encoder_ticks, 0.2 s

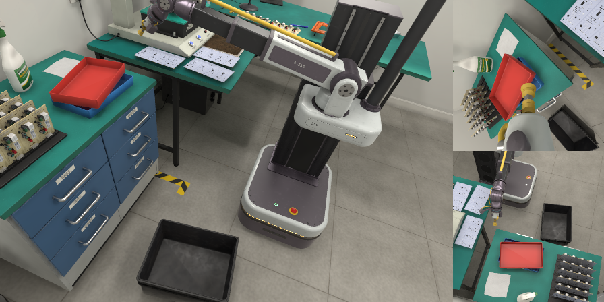R joints 82 101 123 132 0 -60 -135, 161 -842 962, 8 -65 -75, -77 43 -46, 40. Torso joints 467. Camera 1114 -178 1453, -69 -15 -71, -34 93 13
2986,3197,123,132,2046,1367,511,40,467

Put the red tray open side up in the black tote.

2948,3189,144,153,2044,1341,597,40,467
